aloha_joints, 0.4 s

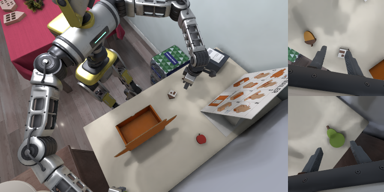R joints 69 60 -80 54 90 -70 -29, 510 -509 61, 13 5 -99, 37 -93 0, 69. L joints 86 30 -95 78 88 -83 49, 519 150 122, 0 0 -100, 0 -100 0, 46. Torso joints 416. Base. Camera 542 -288 800, -26 33 -91, 85 53 -5
[1.498, 0.515, -1.654, 1.368, 1.531, -1.446, 0.861, 0.42, 1.204, 1.044, -1.396, 0.945, 1.576, -1.226, -0.504, 0.62, 0.416, 0.000, 0.000, 0.000]

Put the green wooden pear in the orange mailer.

[1.499, 0.516, -1.654, 1.369, 1.531, -1.446, 0.861, 0.42, 1.128, 0.936, -1.382, 0.783, 1.588, -1.148, -0.577, 0.62, 0.416, 0.000, 0.000, 0.000]
